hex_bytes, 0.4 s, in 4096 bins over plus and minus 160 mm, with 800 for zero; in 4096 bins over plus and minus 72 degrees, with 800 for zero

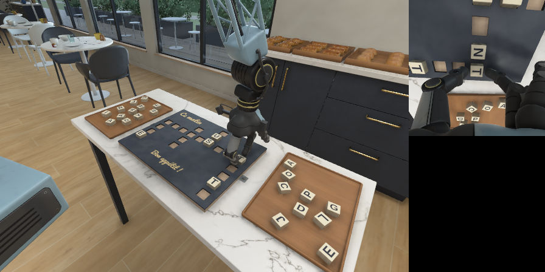R 125 440 509, 1 100 0, 66 0 76, 36, tips 0 -31 176, 30 121 160, 0 28 178, -30 122 159. Camera 485, 1 58 81, 100 -1 0

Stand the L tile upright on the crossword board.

6E87DF6E98017FF8E7C5C80080080080080A7F18008008008008127ED
